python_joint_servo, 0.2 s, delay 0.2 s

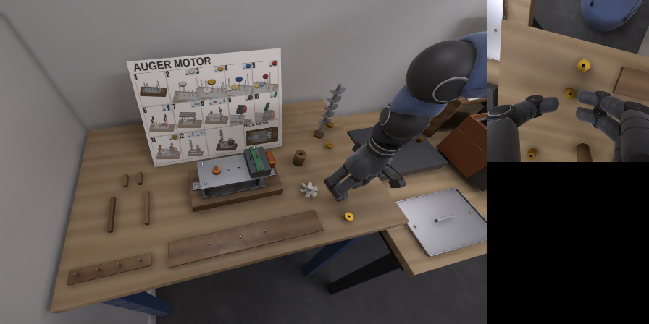R joints 107 53 -127 111 -65 1 56, 690 -381 46, 1 0 -100, 3 100 0, 27, tips 0 -26 159, 15 24 160, -15 24 160. Torso joints 751. Base. Camera 530 35 588, 53 -28 -80, -42 -91 4
arm.servo_j([1.876, 0.924, -2.209, 1.933, -1.141, 0.022, 0.984])
arm.gripper.move(0.027)
arm.move_thumb(0.000, -0.026, 0.159)
arm.move_index(0.015, 0.024, 0.160)
arm.move_middle(-0.015, 0.024, 0.160)
torso.move(0.751)
base.move(0.000, 0.000, 0.000)

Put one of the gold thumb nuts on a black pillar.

arm.servo_j([1.801, 0.932, -2.162, 1.915, -1.143, -0.017, 0.967])
arm.move_thumb(0.000, -0.025, 0.159)
torso.move(0.749)
